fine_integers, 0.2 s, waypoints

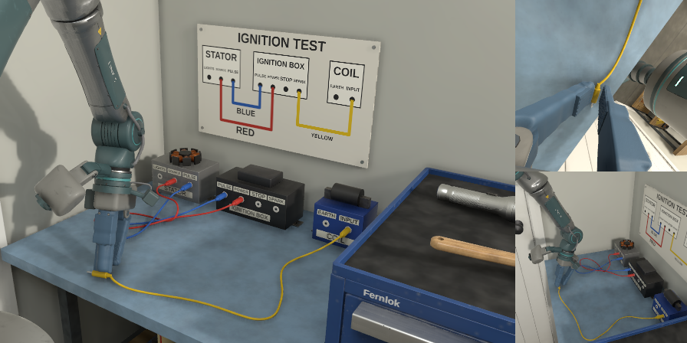R 419 192 828, -33 -14 -93, -86 -36 36, 13. Base. Camera -113 -529 1351, 76 54 -36, 59 -81 3
41945,19237,82819,23427,-15634,-2862,1289,0,0,0

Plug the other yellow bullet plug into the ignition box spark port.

41498,18993,81585,23442,-15637,-2848,1289,22,-4,2
